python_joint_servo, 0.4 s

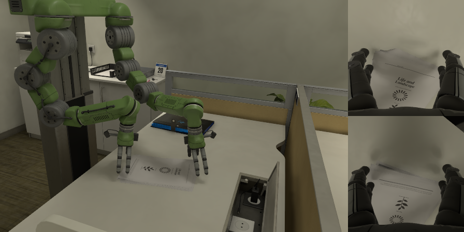R joints -24 -42 53 93 122 144 22, 294 -109 45, -10 -6 -99, -56 83 1, 126, tips 18 -79 144, 18 79 144, -18 79 144, -18 -79 144. L joints -21 20 29 47 137 112 -72, 590 26 46, 11 7 -99, 56 -83 0, 126, tips 18 79 144, 18 -79 144, -18 -79 143, -18 79 144. Torso joints 702. Base. Camera 916 -966 653, -38 85 -35, 91 42 3
right.servo_j([-0.414, -0.731, 0.924, 1.626, 2.126, 2.519, 0.384])
right.gripper.move(0.126)
right.move_thumb(0.018, -0.079, 0.144)
right.move_index(0.018, 0.079, 0.144)
right.move_middle(-0.018, 0.079, 0.144)
right.move_ring(-0.018, -0.079, 0.144)
left.servo_j([-0.373, 0.356, 0.500, 0.827, 2.394, 1.963, -1.252])
left.gripper.move(0.126)
left.move_thumb(0.018, 0.079, 0.144)
left.move_index(0.018, -0.079, 0.144)
left.move_middle(-0.018, -0.079, 0.143)
left.move_ring(-0.018, 0.079, 0.144)
torso.move(0.702)
base.move(0.000, 0.000, 0.000)

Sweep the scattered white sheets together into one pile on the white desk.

right.servo_j([-0.198, -0.500, 1.029, 1.262, 2.174, 2.314, -0.467])
right.move_thumb(0.018, -0.078, 0.144)
right.move_ring(-0.018, -0.079, 0.143)
left.servo_j([-0.379, -0.089, 0.708, 1.197, 2.160, 2.314, -0.720])
